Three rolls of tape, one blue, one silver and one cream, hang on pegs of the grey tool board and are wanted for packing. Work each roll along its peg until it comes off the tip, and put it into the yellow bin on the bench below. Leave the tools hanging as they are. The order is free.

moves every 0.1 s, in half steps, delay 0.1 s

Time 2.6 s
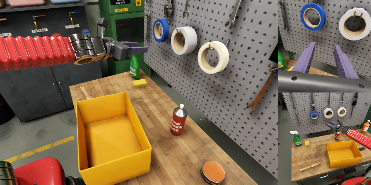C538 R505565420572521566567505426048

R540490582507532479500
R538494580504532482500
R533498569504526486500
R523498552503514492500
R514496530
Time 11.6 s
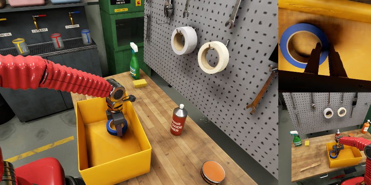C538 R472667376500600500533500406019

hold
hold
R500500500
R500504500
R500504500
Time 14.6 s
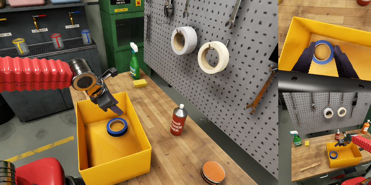C538 R475620380533584543546525415048

R513422512522496471500
R516420514522498469500
R522420519521498466500
R527418524519498466500
R534416531517500466500
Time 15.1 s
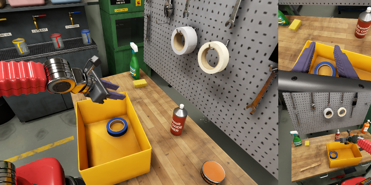C538 R479599384553560559557527422048

R541416538517500466500
R549426545514502468500
R553436545510504471500
R554440552508506471500
R565440561506510471500
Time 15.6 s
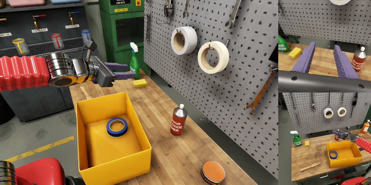C538 R492579395569535564562518424048

R570444566506512471500
R567452561503514474500
R561454559501516476500
R567452561499520476500
R570452564499522478500
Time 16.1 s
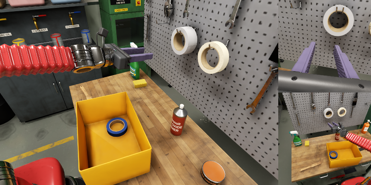C538 R511567411582515555555505416048

R563458557500516482500
R549466545502510488500
R529478526503506494500
R513488512
R502494502500500498500
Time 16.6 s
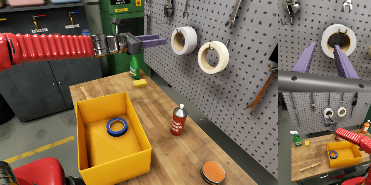C538 R525559422589506544544500410048

R500496500
hold
hold
R509500505
R523502511
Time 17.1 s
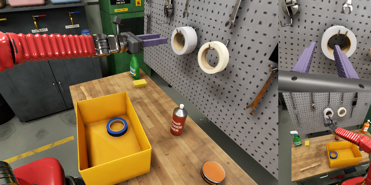C538 R526558423589505544545500410048

R538506519
R549506527
R547504526
R540502521
R536500517
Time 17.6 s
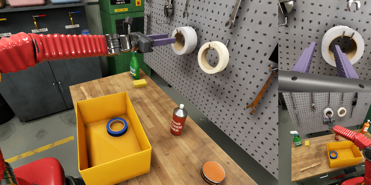C538 R537560429589505544545500410048

R536500517
R530498514
R522498513
R511498508
hold
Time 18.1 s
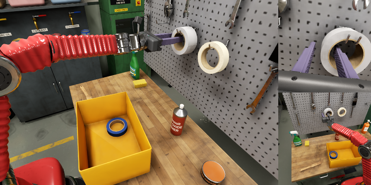C538 R545561433589505545545500410048

hold
R498496500500500500460
R498496500500500500460
R498498500500500500460
hold
R500498500500500500460
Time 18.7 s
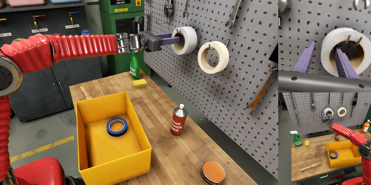C538 R544561433589505544545500410042

R500496500500500500463
hold
R498498500
hold
hold
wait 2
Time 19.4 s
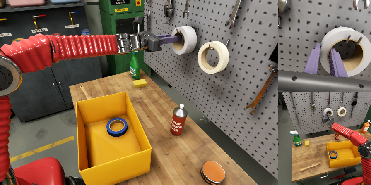C538 R545561433589505545545500411021

R498484500
R494472501
R486462496
R475466491
R458476480
R443488472
